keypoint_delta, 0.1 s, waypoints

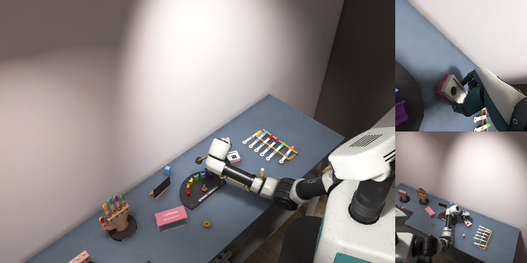R 84 1234 1066, 39 92 10, -27 1 96, 29, tips 14 16 124, 15 74 125, 6 45 63, -10 42 56, -22 42 51. Base. Camera 1262, -2 71 71, 100 4 0

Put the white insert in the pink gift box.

R499500500497500516505500486t501512498i501489498m500500500r500500500l501499501 B500500500
